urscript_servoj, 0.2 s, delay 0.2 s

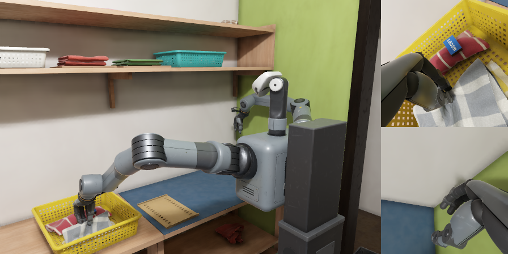R joints 99 77 -97 62 -88 60 -148, 701 -419 275, 0 0 -100, 91 -42 0, 45, tips 17 16 124, 26 78 124, 6 78 125, -15 78 121. L joints 73 112 -107 102 94 -20 15, 480 606 71, -1 0 -100, -99 -17 1, 0, tips 16 -37 124, 24 -52 125, 6 -51 126, -13 -47 121. Torso joints 607. Base. Camera -602 804 663, 82 -53 -20, -55 -84 -2
servoj([1.7300, 1.3430, -1.6940, 1.0740, -1.5372, 1.0447, -2.5822]) # right
rq_move(135) # right
set_thumb([0.017, 0.016, 0.124]) # right
set_index([0.026, 0.078, 0.124]) # right
set_middle([0.006, 0.078, 0.125]) # right
set_ring([-0.015, 0.078, 0.121]) # right
servoj([1.2710, 1.9621, -1.8617, 1.7758, 1.6440, -0.3474, 0.2623]) # left
rq_move(255) # left
set_thumb([0.016, -0.037, 0.124]) # left
set_index([0.024, -0.052, 0.125]) # left
set_middle([0.006, -0.051, 0.126]) # left
set_ring([-0.013, -0.047, 0.121]) # left
set_torso([0.607])
set_base([0.000, 0.000, 0.0000])

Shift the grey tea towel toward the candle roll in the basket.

set_index([0.027, 0.078, 0.125]) # right
servoj([1.2682, 1.9240, -1.8580, 1.7365, 1.6628, -0.3463, 0.2540]) # left
set_thumb([0.019, -0.057, 0.117]) # left
set_index([0.023, -0.040, 0.121]) # left
set_middle([0.006, -0.043, 0.122]) # left
set_ring([-0.012, -0.048, 0.121]) # left
set_base([0.000, 0.000, 0.0002])
